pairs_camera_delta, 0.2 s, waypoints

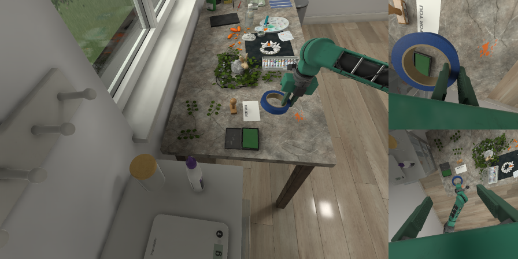R 125 -434 419, 14 59 79, 16 -80 57, 104. L 374 -99 836, -4 59 81, 99 14 -5, 19. Base. Camera 1522, -14 -59 -79

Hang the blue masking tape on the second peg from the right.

R: position x=+0 y=+0 z=+0 | L: position x=-30 y=-9 z=-43 rotation rx=+0.3 ry=-8.7 rz=+5.2 grip=-9
